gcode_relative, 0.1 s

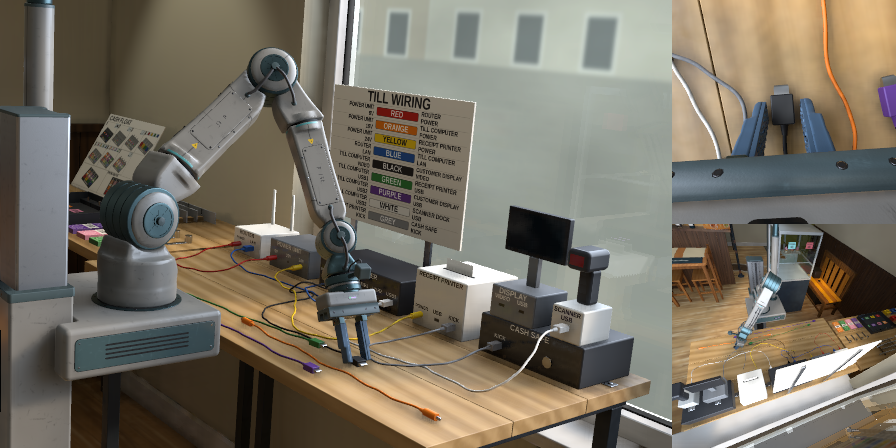R 380 -269 835, -5 -46 -89, -99 11 0, 30. Base. Camera -694 -1531 1410, 61 77 -19, 79 -61 7

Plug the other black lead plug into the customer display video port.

G91 G1 X0.0 Y0.0 Z0.0 A0.0 B0.0 C0.0 S0.0
